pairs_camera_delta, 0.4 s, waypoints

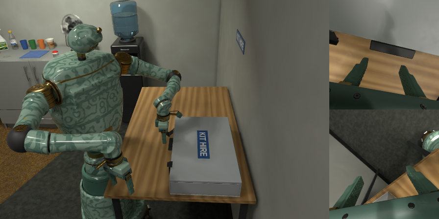R -165 301 1033, 16 89 44, -77 -17 62, 90. L 2 151 1434, 6 86 51, -8 51 -85, 65. Base. Camera 997, -5 -86 -52

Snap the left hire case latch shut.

R: position x=+0 y=+0 z=+0 | L: position x=+7 y=-35 z=+123 rotation rx=+0.4 ry=-0.1 rz=+0.1 | base forward=+0 left=+0 turn_left=+0.0
